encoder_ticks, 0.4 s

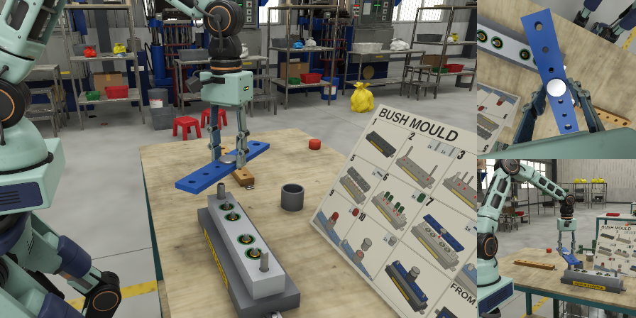R joints -3 27 -32 98 16 59 -73, 489 -180 154, 0 0 -100, -62 78 0, 53. Torso joints 353. Base. Camera 289 -852 431, 29 88 -38, 95 -32 -1
2017,2354,1689,3168,2231,2719,1221,53,353,0,0,2048

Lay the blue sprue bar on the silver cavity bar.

2175,2391,1757,3043,2206,2785,856,40,354,0,0,2048
